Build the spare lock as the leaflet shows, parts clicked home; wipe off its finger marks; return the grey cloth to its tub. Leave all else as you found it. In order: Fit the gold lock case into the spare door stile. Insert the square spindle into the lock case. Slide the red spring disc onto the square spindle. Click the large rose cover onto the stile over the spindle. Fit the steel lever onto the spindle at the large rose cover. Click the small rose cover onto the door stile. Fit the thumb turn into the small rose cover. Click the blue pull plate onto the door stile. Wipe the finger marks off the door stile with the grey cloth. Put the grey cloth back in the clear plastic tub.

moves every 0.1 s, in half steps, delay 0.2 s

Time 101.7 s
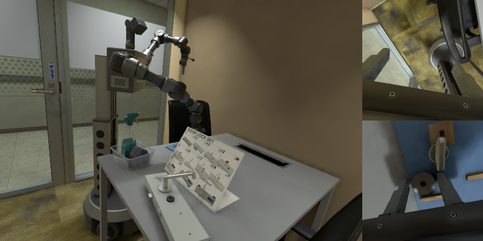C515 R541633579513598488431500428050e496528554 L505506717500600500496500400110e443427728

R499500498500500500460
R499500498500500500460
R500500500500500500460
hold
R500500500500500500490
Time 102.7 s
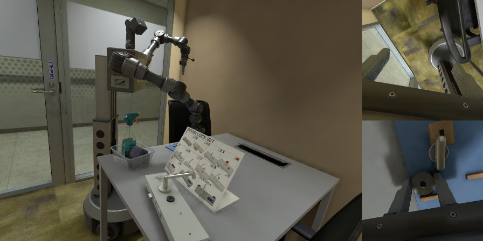C515 R541632579513598488431500428039e496528554 L505506717500600500496500400110e443427728

R498424492
R497410479
R494408457
R489412434
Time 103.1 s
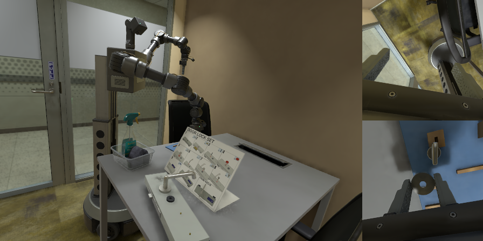C515 R541619578513598488431500428039e499519548 L505506717500600500496500400110e443427728

R486422418501502502500
R487426410
R486426409498502501500
R485426411498502501500
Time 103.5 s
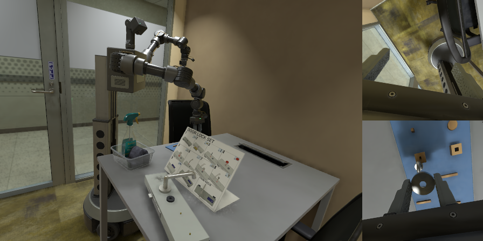C515 R539602565513598488430501428039e502506530 L505506717500600500496500400110e443427728

R486426413e479432417
R485426411501504502500e473428418
R485426411e468434421
R484428410e463442425
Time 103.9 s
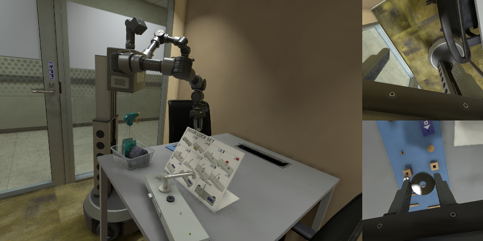C515 R536586546513598488430501429039e499493511 L505506717500600500496500400110e443427728

R484430410498502501500e459434434
R482434411498504501500e453434435
R480436407e448448431
R477442402500502500500e440460426
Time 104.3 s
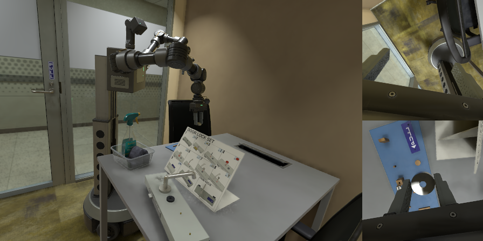C515 R533572528513598487428500431039e491480495 L505506716500600500496500400110e443427728

R474458397500502500500
R471476392
R468498391500504500500
R468516391
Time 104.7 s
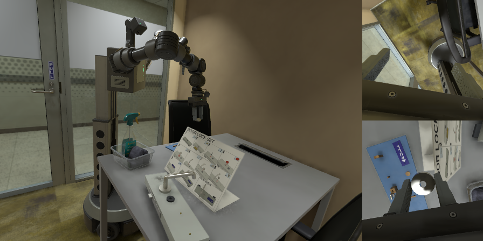C515 R528561508512598488427501432039e479471480 L505506717500600500496500400110e443427728

R469532393498504501500
R470542397
R471548399
R472550401500502500500
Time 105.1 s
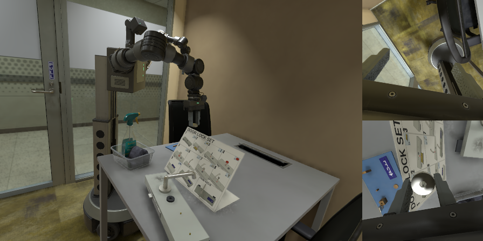C515 R521565485512598487425500433039e466475466 L505506716500600500496500400110e443427728

R472550401
R470550402499504498500
R470550402e451542468
R471550399e457540474
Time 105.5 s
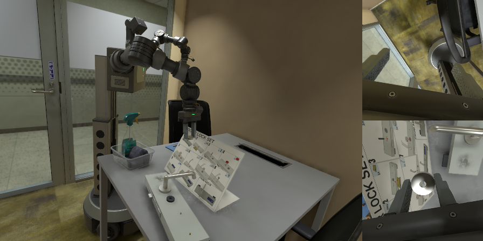C515 R516575465511599487425500434039e456482457 L505506716500600500496500400110e443427728

R472548401500502500500e466536481
R472548401
R471548403500502500500
R470550402
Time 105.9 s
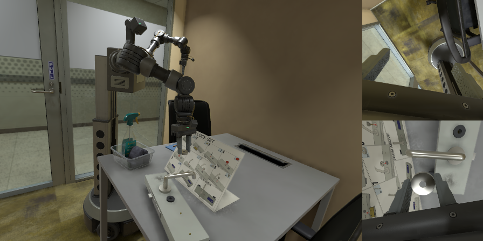C515 R509586444511599487423500436039e448490452 L505506716500600500496500400110e443427728

R470548402499502498500
R472548401
R476550416
R484556442
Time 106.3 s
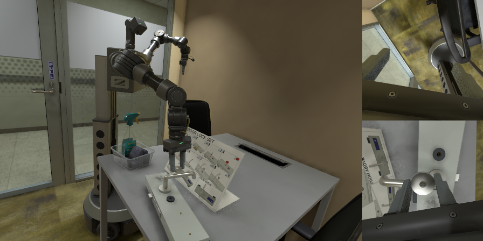C515 R503596423511599487423500437039e445496451 L505506716500600500496500400110e443427728

R490554467
R497544488
R499530498
hold
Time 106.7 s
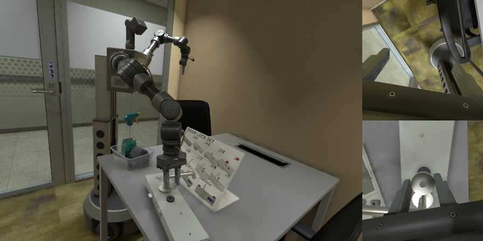C515 R500607412511599487423500437039e449505453 L505506716500600500496500400110e442427728

hold
R500498500500502500500
hold
hold
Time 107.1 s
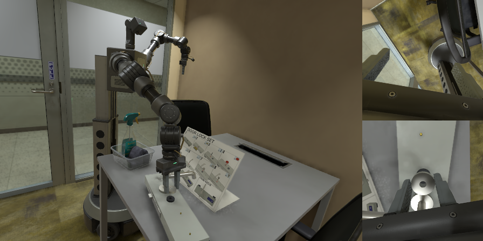C515 R500610412511598487423500437039e450507454 L505506716500600500496500400110e443427728

R501514502
R501528502
R501538502
R502538499
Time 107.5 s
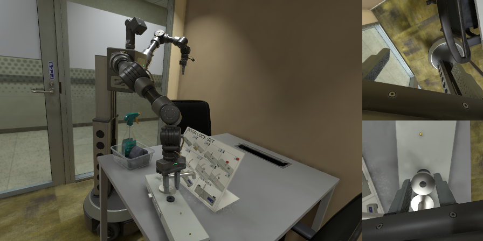C515 R500612412511598487422500437039e450508454 L505506717500600500496500400110e443427728

R500534500
R500528500
R500522500
R500522500
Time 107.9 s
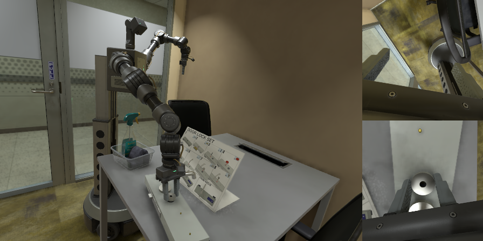C515 R500619412511598487422500437039e453514457 L505506716500600500496500400110e443427728

R500526500
R498532501
R500530500
hold
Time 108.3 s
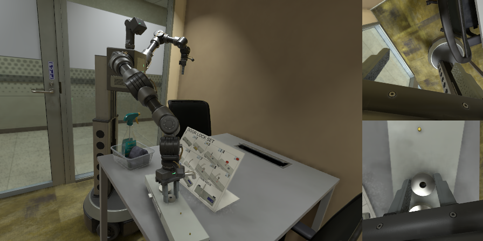C515 R500621412512598486422500438039e455518459 L504506718500600500496500400110e443427728

hold
hold
R500520500
R500510500
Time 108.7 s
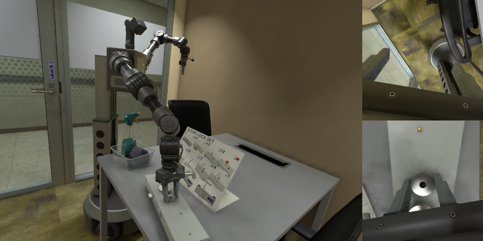C515 R500621412512598486422500438039e455518459 L504506718500600500496500400110e443427728

R500502500
R500498500
R500496500
hold
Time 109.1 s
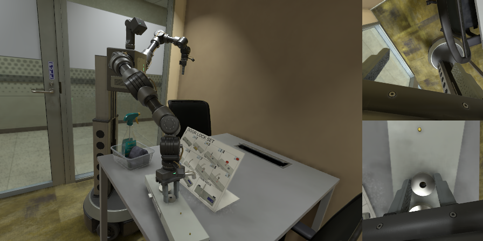C515 R500621412511598486422500437039e454517458 L505506716500600500496500400110e443427728

hold
hold
hold
R500500500500500500511
hold
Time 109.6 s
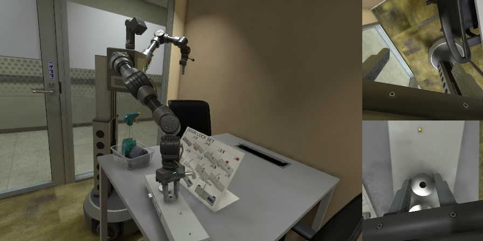C515 R500620412511598486422500437039e454516458 L505506717500600500496500400110e442427728

hold
hold
hold
R500492500
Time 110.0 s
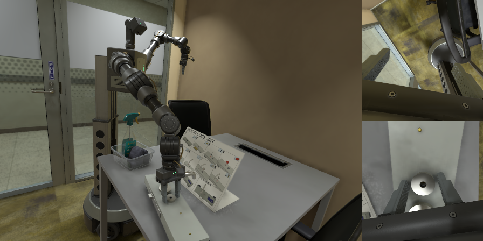C515 R500620412511598486422500437050e454516458 L505506717500600500496500400110e442427728

R498484501
R498480501
R497482499
R500488500
hold
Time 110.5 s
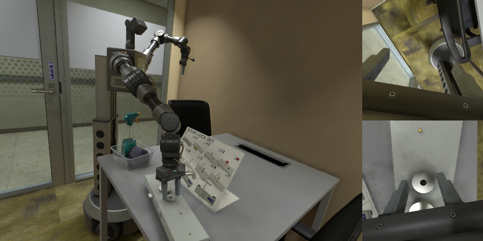C515 R500618412511598486422500437050e453514457 L505506716500600500496500400110e443427728

hold
R500500500500500500464
hold
hold
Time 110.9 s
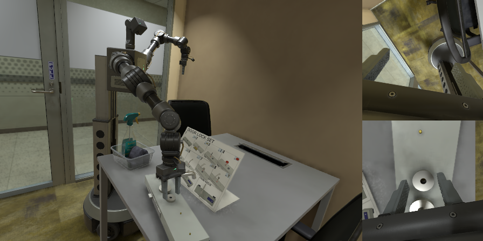C515 R500616412511598486422500437050e452513456 L505506716500600500496500400110e443427728

hold
hold
hold
R500502500
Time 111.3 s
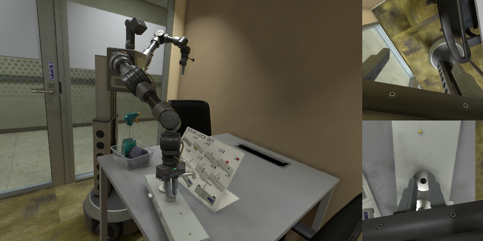C515 R500616412511598486422500437014e452513456 L505506716500600500496500400110e443427728

R500506500
R500512500
R500516500
R500518500
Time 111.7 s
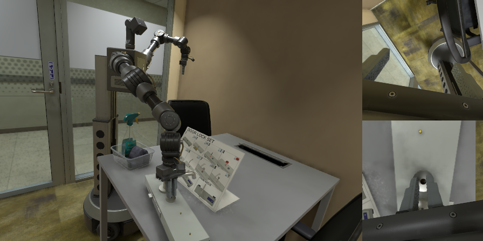C515 R500617412511598486422500437014e453513456 L505506716500600500496500400110e443427728

R500520500
R502526499
R502532499
R502538499
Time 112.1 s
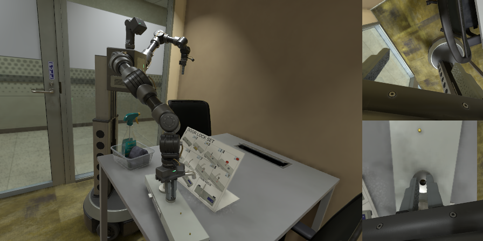C515 R500618412512598486422500437014e454515458 L504506717500600500496500400110e443427728

hold
R502540499
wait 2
R502526499
R502512499
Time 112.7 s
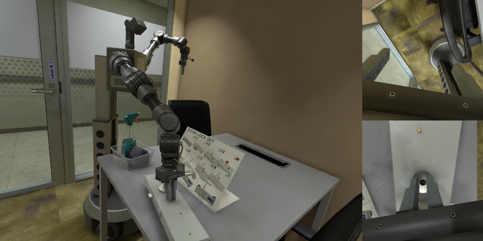C515 R500618412512598486422500438014e454517458 L504506718500600499496499400110e443427728

R502498499
R502486499500500500536
R502484499
R499488503
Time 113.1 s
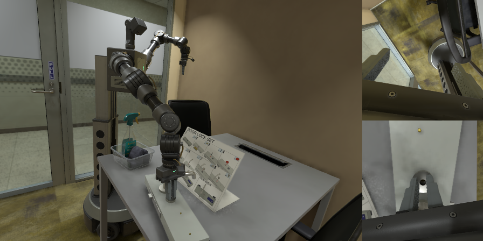C515 R500618412511599487422500437014e453515457 L505506716500600500496500400110e443427728

hold
hold
hold
hold
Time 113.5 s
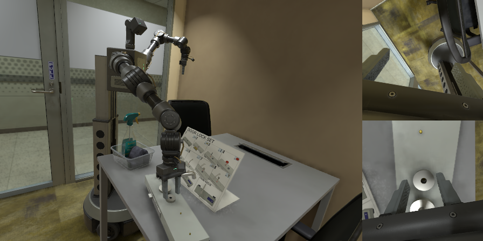C515 R500616413511598486422500437050e453513456 L505506717500600500496500400110e442427728

R500508500
R498514501
R499520503
R500518500
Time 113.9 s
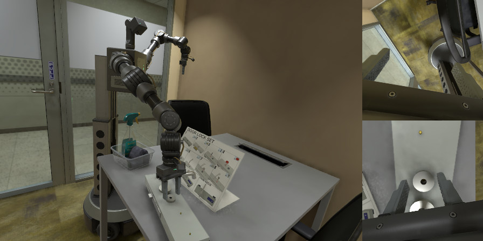C515 R500617412511598486422500438050e453513457 L505506716500600500496500400110e443427728

R500512500
hold
R500500500
R500500500500500500460
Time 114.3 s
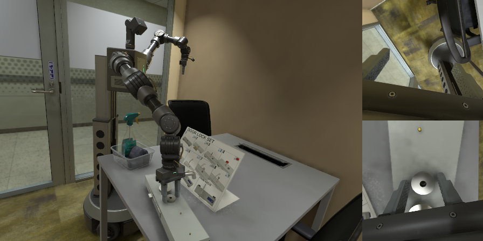C515 R500620412511598486422500437050e454516458 L505506716500600500496500400110e442427728

R500500500500500500460
R500500500500500500460
R500500500500500500460
R500500500500500500490
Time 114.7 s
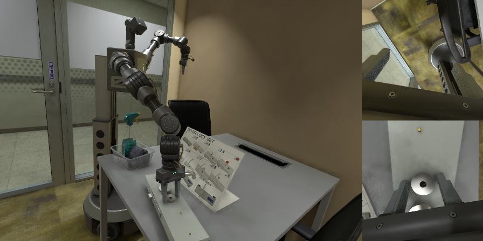C515 R500620412511598486422500437042e454516458 L505506717500600500496500400110e443427728

R500500500500500500490
R500500500500500500490
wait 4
R500498500
hold
hold
R500496500500500500511
hold
hold
hold
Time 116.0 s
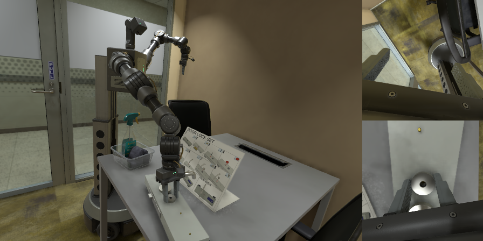C515 R500620412511598486422500437039e454516458 L505506716500600500496500400110e443427728

hold
hold
R500494500
R500480500
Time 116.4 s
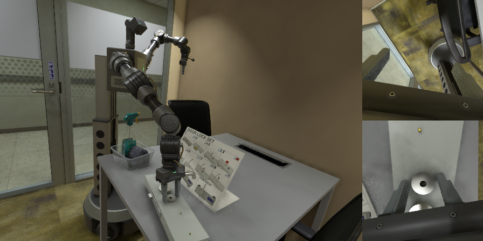C515 R500620412511598486422500437050e454516458 L505506717500600500496500400110e443427728

R501458502
R502434508
R508418525500500500495
R517416548
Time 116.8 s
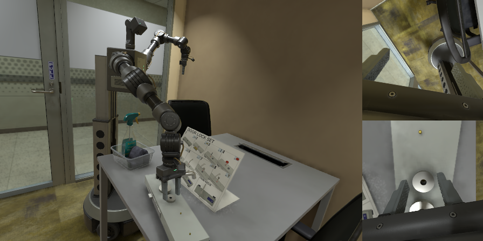C515 R500616412511598486422500438050e452512456 L505506716500600500496500400110e443427728

R525420571
R530424582500500500500
R531428584
R532430586
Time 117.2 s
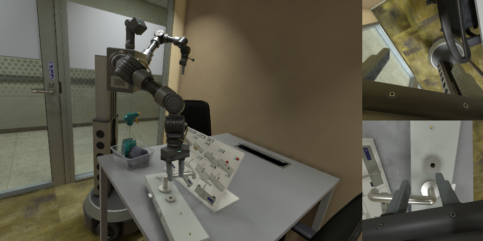C515 R504599421511598486422500437045e446500452 L505506716500600500496500400110e443427728

R531432588500500500500e513464506
R531438593
R532444595500502500500
R532450597500502500500
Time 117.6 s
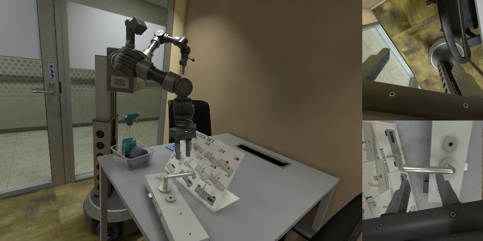C515 R510584439512598485422500437045e446493451 L505506716500600500496500400110e443427728

R533452599
R534460601500500500500e550472531
R534462605e558458540
R531464605500502500500e559456544
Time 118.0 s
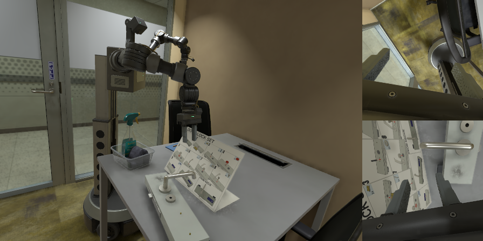C515 R516573458512598485421500438045e452488455 L505506717500600500496500400110e443427729

R533464604e560452551
R531466605499500498500e560456555
R534468605e560456562
R532478609e562460570
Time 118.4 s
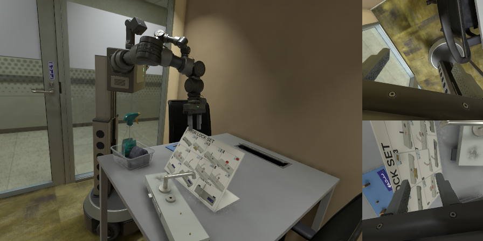C515 R523566480513598484421500439045e465479464 L505506716500600500496500400110e443427728

R530496606500502500500e560476571
R528516607
R525540601
R522556594499500498500
